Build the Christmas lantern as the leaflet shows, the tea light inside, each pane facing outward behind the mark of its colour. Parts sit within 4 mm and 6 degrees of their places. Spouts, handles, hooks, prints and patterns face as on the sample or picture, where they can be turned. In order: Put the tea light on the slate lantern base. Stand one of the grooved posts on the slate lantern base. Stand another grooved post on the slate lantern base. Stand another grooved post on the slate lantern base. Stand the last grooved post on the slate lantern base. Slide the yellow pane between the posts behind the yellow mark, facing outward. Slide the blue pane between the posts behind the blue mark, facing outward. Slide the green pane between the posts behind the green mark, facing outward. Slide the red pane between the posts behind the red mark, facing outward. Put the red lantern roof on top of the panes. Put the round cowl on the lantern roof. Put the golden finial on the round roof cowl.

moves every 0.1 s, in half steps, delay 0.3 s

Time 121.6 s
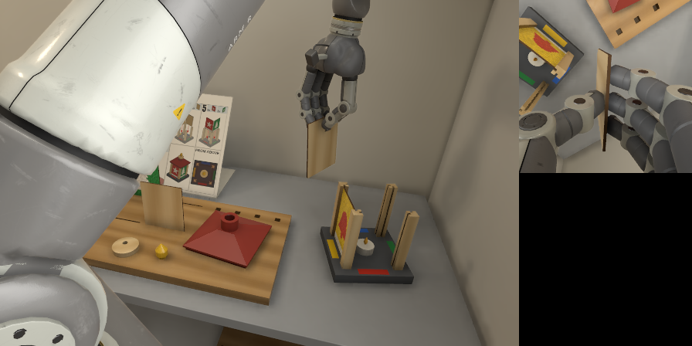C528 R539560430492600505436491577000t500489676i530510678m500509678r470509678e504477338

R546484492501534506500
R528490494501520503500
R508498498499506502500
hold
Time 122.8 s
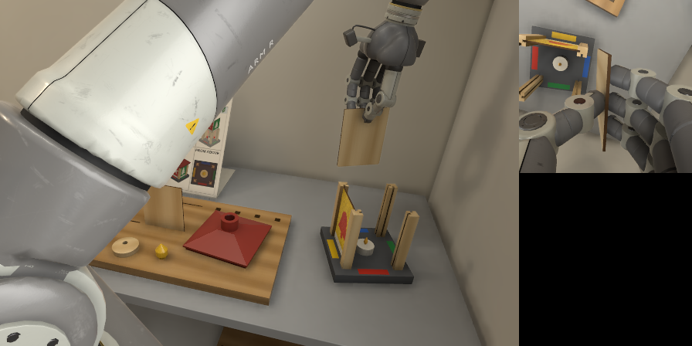C528 R561553426487599509487489599000t500489676i530510678m500509678r470509678e512485339

R503504499500502500500
hold
hold
R496504488499498497500
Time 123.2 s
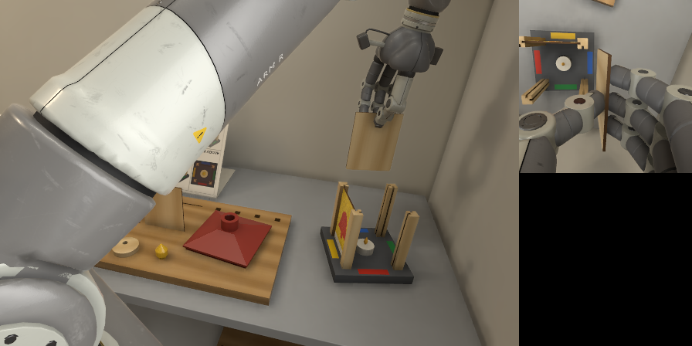C528 R566556425486598511500489599000t500489676i530510678m500509678r470509678e515488340

R492508476500498496500
R491508470502498494500
R494510472502496494500
R496514483
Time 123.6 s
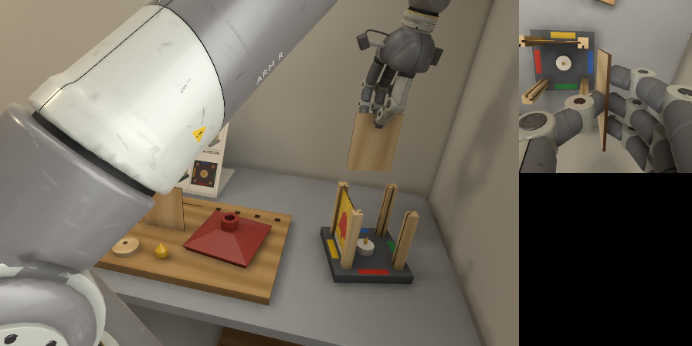C528 R566556424487599511500489599000t500489676i530510678m500509678r470509678e514486339

R498514492
R498508496
R498502499
hold
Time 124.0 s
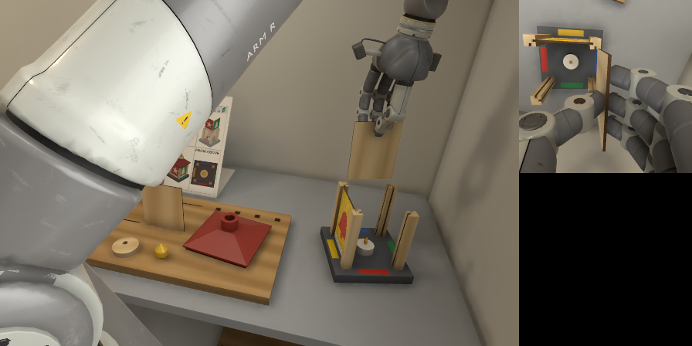C528 R564559419490599511497488599000t500489676i530510678m500509678r470509678e512479333

hold
Ri500487494
hold
hold
R501502498
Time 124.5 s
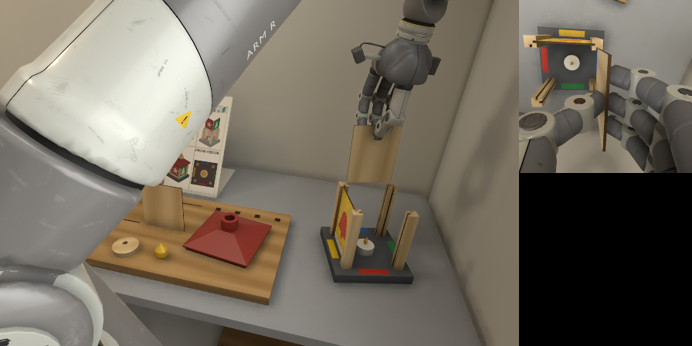C528 R564560419490599511497488599000t500489676i530510678m500509678r470509678e511479333

R501504498
R499506497
R498508499
R500506500
R499506502
R498508499
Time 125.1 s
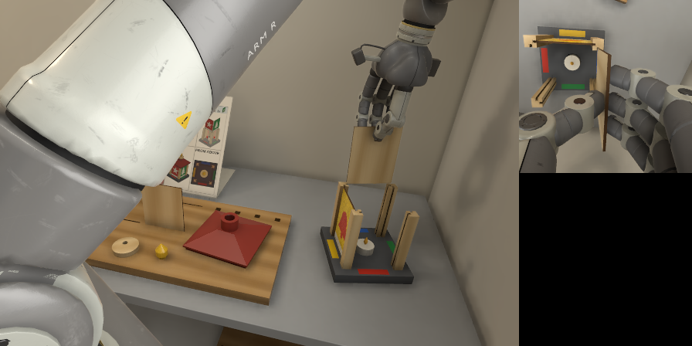C528 R564561418490599511497488599000t500489676i530510678m500509678r470509678e512479333

R498508499
hold
hold
R500500500
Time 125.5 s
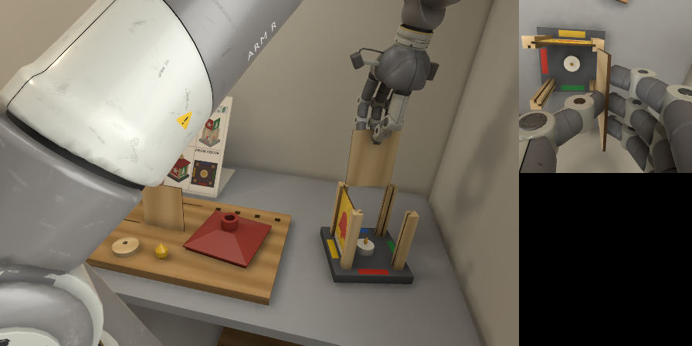C528 R564563418490599511497488599000t500489676i530510678m500509678r470509678e512479333

hold
R500502500
R504510500501500503500
R507520500498500506500
R509530501500500507500
R509540501500500507500
